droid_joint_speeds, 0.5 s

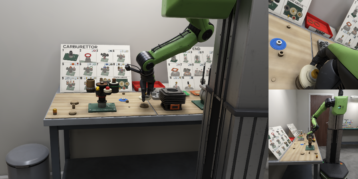R joints -45 40 115 -88 130, 138 -433 52, 0 1 -100, -26 -97 -1, 49, tips 15 16 125, 24 79 125, 6 80 125, -10 42 56. Torso joints 813. Base. Camera 220 719 414, -2 -96 -27, -100 1 4

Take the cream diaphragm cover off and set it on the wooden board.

[0.19, -0.17, -0.25, -0.02, 0.04, 0.64, 0.000, 0.000, 0.000, 0.000, 0.000, 0.000, 0.000, 0.000, 0.000, 0.000, 0.000, 0.000, 0.000, 0.000, 0.000, 0.000]
